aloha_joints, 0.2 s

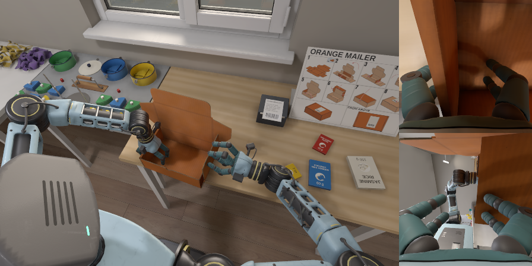R joints 84 78 -108 113 13 53 -122, 412 -129 180, 9 99 8, 1 8 -100, 59, tips 19 -38 120, 19 37 120, -19 37 120, -19 -38 120. L joints 108 34 -123 108 -81 63 -28, 437 120 14, 0 -3 -100, -9 -100 3, 70, tips 19 43 130, 19 -43 129, -19 -43 129, -19 43 129. Torso joints 612. Base. Camera 59 -249 821, 54 23 -81, 30 -95 -7
[1.891, 0.596, -2.148, 1.876, -1.405, 1.095, -0.496, 0.63, 0.019, 0.043, 0.130, 0.019, -0.043, 0.129, -0.019, -0.043, 0.129, -0.019, 0.043, 0.129, 1.458, 1.356, -1.891, 1.976, 0.224, 0.918, -2.135, 0.53, 0.019, -0.038, 0.120, 0.019, 0.037, 0.120, -0.019, 0.037, 0.120, -0.019, -0.038, 0.120, 0.612, 0.000, 0.000, 0.000]

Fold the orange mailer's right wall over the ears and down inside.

[1.880, 0.563, -2.164, 1.863, -1.425, 1.101, -0.470, 0.62, 0.019, 0.042, 0.129, 0.019, -0.043, 0.129, -0.019, -0.043, 0.129, -0.019, 0.047, 0.130, 1.441, 1.343, -1.884, 1.975, 0.259, 0.919, -2.167, 0.54, 0.019, -0.038, 0.120, 0.019, 0.038, 0.120, -0.019, 0.037, 0.120, -0.019, -0.038, 0.120, 0.611, 0.000, 0.000, 0.000]
